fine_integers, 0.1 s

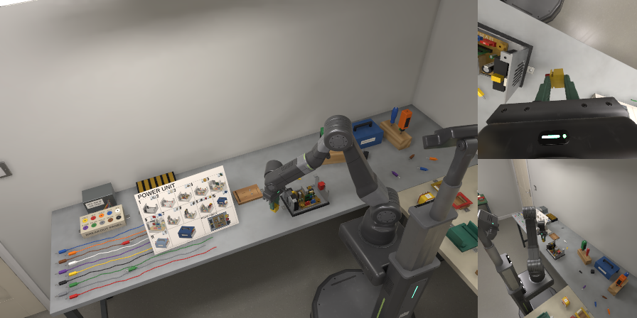R 343 373 107, 0 0 -100, -48 88 0, 26. Base. Camera -732 822 1470, 71 -20 -67, -33 -94 -8
34315,37277,10659,-7787,30417,-29,2568,0,0,0

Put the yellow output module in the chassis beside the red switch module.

34313,37306,10660,-7788,30421,-69,0,9,-1044,3
